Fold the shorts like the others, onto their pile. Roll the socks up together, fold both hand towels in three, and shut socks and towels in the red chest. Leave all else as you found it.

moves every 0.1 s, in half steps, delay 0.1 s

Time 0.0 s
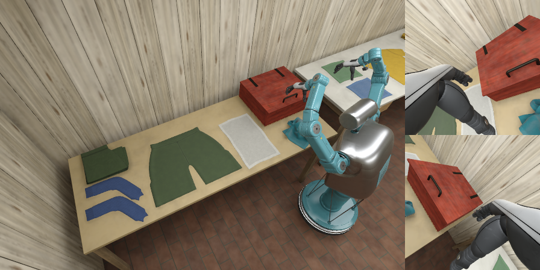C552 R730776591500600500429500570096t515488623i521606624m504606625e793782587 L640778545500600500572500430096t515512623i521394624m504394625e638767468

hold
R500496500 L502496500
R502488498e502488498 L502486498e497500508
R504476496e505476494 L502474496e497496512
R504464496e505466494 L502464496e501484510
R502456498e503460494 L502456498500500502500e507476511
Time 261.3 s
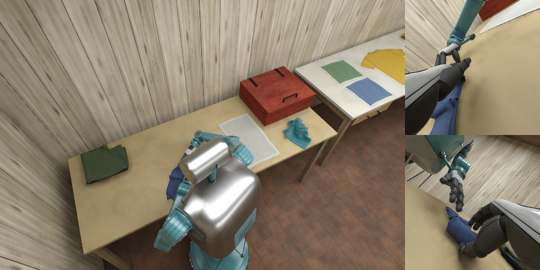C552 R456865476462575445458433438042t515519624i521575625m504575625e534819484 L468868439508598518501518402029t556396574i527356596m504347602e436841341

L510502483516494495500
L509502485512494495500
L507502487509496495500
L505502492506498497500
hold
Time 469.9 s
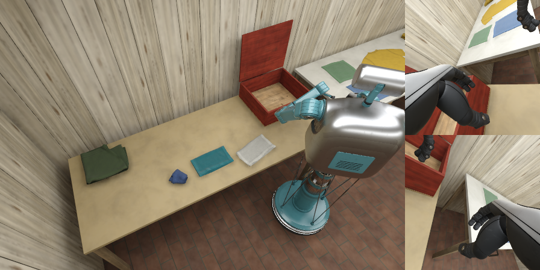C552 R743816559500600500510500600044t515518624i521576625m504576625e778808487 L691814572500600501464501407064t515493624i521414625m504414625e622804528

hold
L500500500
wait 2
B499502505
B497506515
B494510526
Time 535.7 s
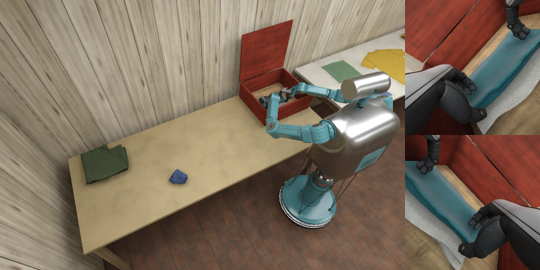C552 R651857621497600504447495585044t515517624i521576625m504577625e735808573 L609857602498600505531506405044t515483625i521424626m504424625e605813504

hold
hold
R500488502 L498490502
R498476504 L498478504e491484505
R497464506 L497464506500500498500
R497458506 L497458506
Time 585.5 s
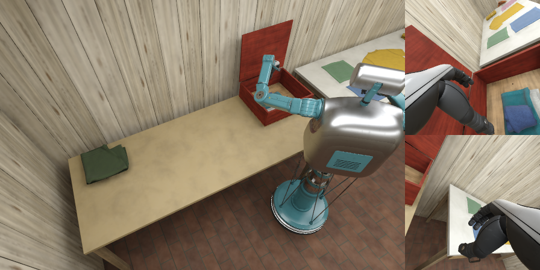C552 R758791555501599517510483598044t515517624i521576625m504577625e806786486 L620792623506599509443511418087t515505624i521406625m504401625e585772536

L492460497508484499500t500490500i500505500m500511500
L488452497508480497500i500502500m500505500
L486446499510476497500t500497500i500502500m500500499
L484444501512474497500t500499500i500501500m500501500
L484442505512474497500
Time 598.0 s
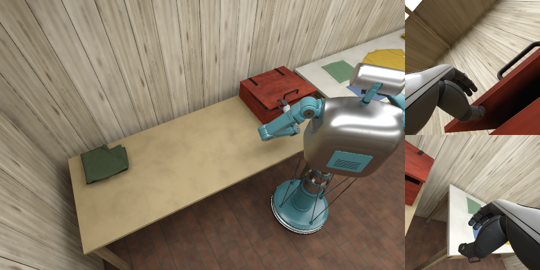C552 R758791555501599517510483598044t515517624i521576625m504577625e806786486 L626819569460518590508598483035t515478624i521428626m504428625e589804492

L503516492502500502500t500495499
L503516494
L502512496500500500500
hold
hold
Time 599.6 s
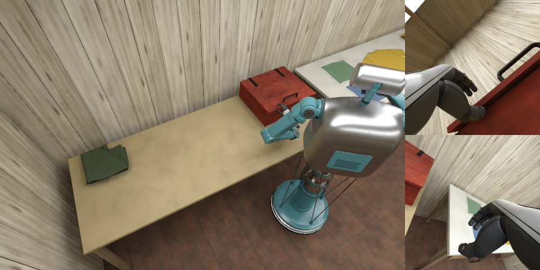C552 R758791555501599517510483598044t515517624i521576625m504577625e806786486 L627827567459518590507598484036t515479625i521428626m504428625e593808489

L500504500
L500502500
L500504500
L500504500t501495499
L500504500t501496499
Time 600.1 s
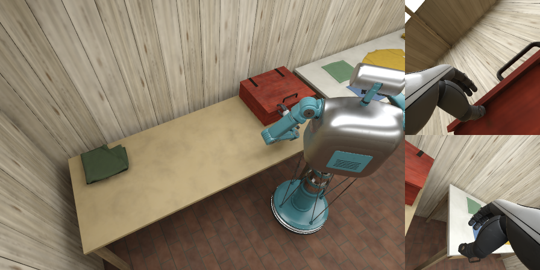C552 R758791555501599517510483598044t515517624i521576625m504577625e806786486 L627829567460518590507598484034t515477624i521428626m504428625e594808488

L502504500t501497499
L502504498t501498500
L500504498t501500500
L500504500t500501500
Lt499502500
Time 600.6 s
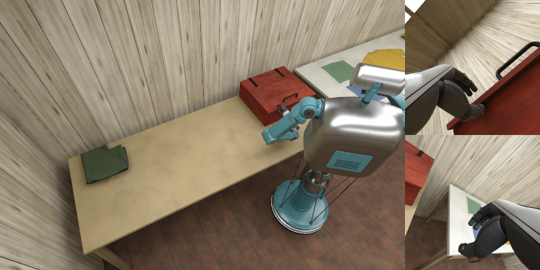C552 R758791555501599517510483598044t515517624i521576625m504577625e806786486 L627830567459518590507598484032t516475624i521428626m504428625e595809488

L500502500t499503501
hold
hold
Rt500495500i500506500m500505500 L505500490t500506500i500495500m500495500
Rt500489500i500512500m500511500 L510502481t500511500i500490500m500490500
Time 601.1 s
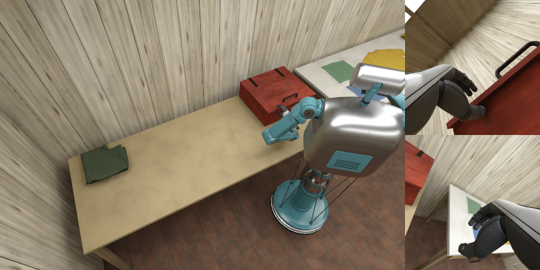C552 R758791555501599517510483598044t515517624i521576625m504577625e806786486 L627830567459518590507598484035t515478625i521428626m504428625e595809488

Rt500484500i500516500m500515500 L513502469t500516500i500485500m500485500
Rt500482500i500517500m500517500 L515502463t500517500i500483500m500483500e507504470
Rt500482499i500516500m500517500 L517498463494504497500t500518500i500483500m500483500e504500460
Rt501487499i500512499m500514500 L519492470488506495500t500517499i500484499m500483500e493494463
L522480476485508493500t500512498i500489499m500487500
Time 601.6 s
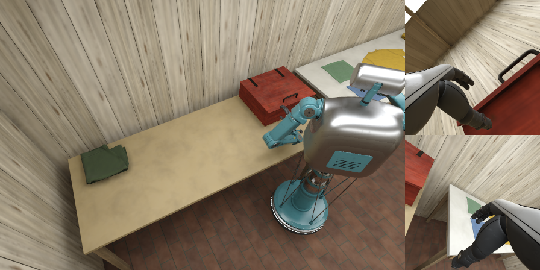C552 R758791555501599517510483598095t515492624i521602625m504601626e806786486 L631830559461521590508598481085t515503625i521403626m504404626e596809482

Rt500498499 L528472482481510492500
L531466487481510492500i500498499
Ri500501500 L531462493481510492500
L532460497481510492500
L532460499480512494500i500497499
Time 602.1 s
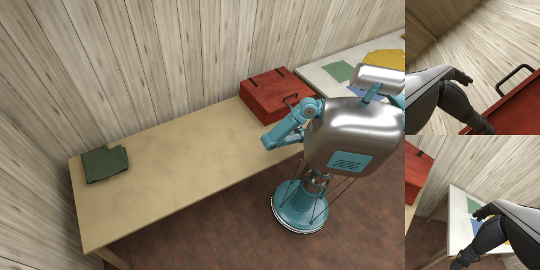C552 R758791555501599517510483598096t515488623i521605624m504606626e806786486 L639822555471540587513592463096t515512623i521398625m504393626e591806477

L530464499480512494500
L528466500480512496500
L526466502480512496500
L526466504480512496500
L528470504480512496500
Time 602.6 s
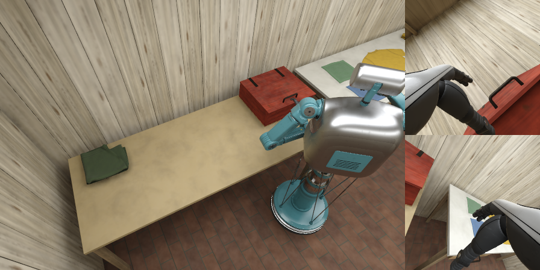C552 R758791555501599517510483598096t515488623i521606624m504606626e806786486 L648813554482557580511582444096t515512623i521396625m504393626e590805477

L520478504486508499500
L508490501
L502498500500502500500
L500500500
hold
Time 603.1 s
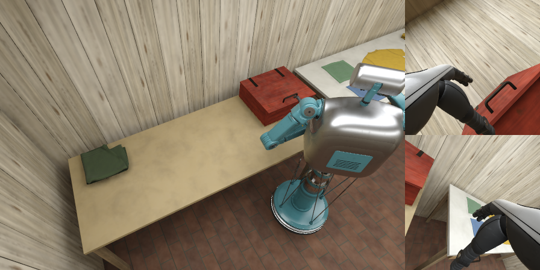C552 R758791555501599517510483598096t515488623i521606624m504606626e806786486 L651810555487563576509577437096t515512623i521396625m504393626e591806478

hold
hold
hold
hold
hold
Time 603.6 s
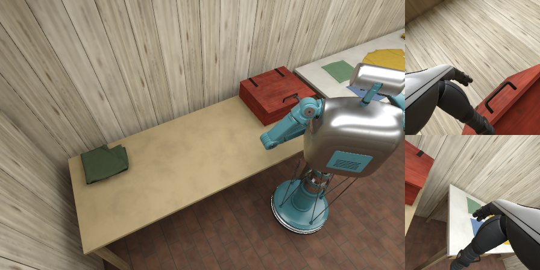C552 R758791555501599517510483598096t515488623i521606624m504606626e806786486 L651810555487563576509577437096t515512623i521396625m504393626e590806478

hold
hold
hold
hold
hold
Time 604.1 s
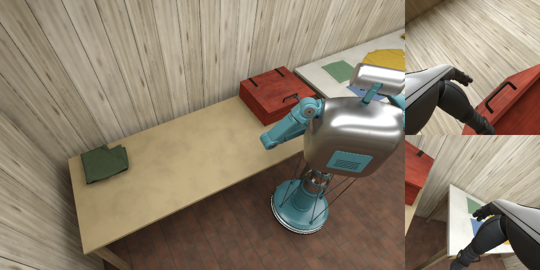C552 R758791555501599517510483598096t515488623i521606624m504606626e806786486 L651810555487563576509577437096t515512623i521396625m504393626e590806478

done
